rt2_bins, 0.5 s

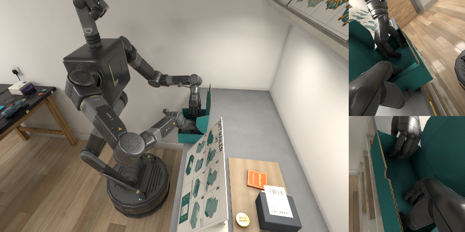R 429 -41 839, 0 1 -100, 68 73 1, 27, tips 15 26 125, 21 68 125, 4 69 125, -13 69 121, -27 71 109. L 436 137 845, 0 -6 -100, -3 100 -6, 3, tips 16 -43 121, 21 -61 124, 4 -62 124, -12 -63 121, -28 -64 109. Base. Camera 492 -794 1606, -14 76 -64, 99 15 -4

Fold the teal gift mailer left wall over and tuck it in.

0 128 128 128 128 128 128 170 128 126 128 128 129 128 128 128 128 128 128 128 128 128 128 128 128 123 128 128 128 255 125 143 139 128 120 132 128 124 130 128 126 128 129 127 128 128 128 128
